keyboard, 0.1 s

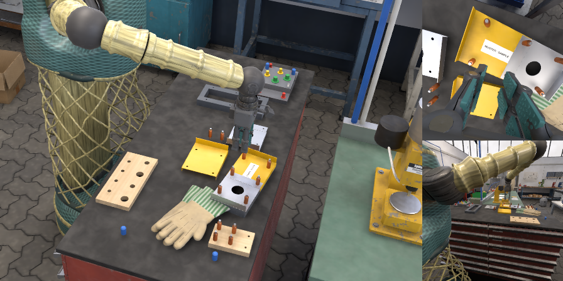R 168 1079 1346, 0 100 0, -31 -1 -95, 30. Base. Camera 1214, 4 62 78, 100 -7 0

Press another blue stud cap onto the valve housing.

> a5 s23
